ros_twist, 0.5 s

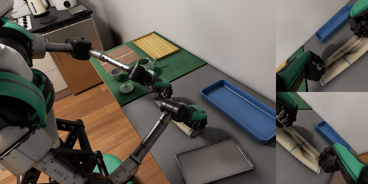R 547 -235 42, 1 0 -100, 98 18 1, 0, tips 16 43 122, 21 56 125, 4 55 124, -13 52 122, -28 55 110. L 539 -44 44, 1 -1 -100, -100 7 -1, 0, tips 16 -44 121, 21 -58 124, 4 -58 124, -13 -57 122, -28 -58 109. Base. Camera 234 -616 692, 23 71 -66, 88 -44 -17

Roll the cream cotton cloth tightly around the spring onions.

right_twist: {linear: {x: -0.013, y: 0.001, z: 0.003}, angular: {x: 0.00, y: 0.00, z: 0.00}}
right_gripper: {position: 0.024}
right_thumb: {thumb_x: -0.003, thumb_y: -0.045, thumb_z: 0.009}
right_index: {index_x: 0.001, index_y: 0.031, index_z: 0.006}
right_middle: {middle_x: 0.000, middle_y: 0.025, middle_z: 0.004}
right_ring: {ring_x: 0.000, ring_y: 0.028, ring_z: 0.000}
right_little: {little_x: 0.000, little_y: 0.024, little_z: 0.000}
left_twist: {linear: {x: -0.015, y: 0.000, z: 0.002}, angular: {x: 0.00, y: 0.00, z: 0.00}}
left_gripper: {position: 0.023}
left_thumb: {thumb_x: -0.003, thumb_y: 0.038, thumb_z: 0.010}
left_index: {index_x: 0.000, index_y: -0.021, index_z: 0.005}
left_middle: {middle_x: 0.000, middle_y: -0.016, middle_z: 0.004}
left_ring: {ring_x: 0.000, ring_y: -0.019, ring_z: 0.000}
left_little: {little_x: 0.000, little_y: -0.022, little_z: 0.000}
cmd_vel: {linear: {x: 0.000, y: 0.000}, angular: {z: 0.000}}
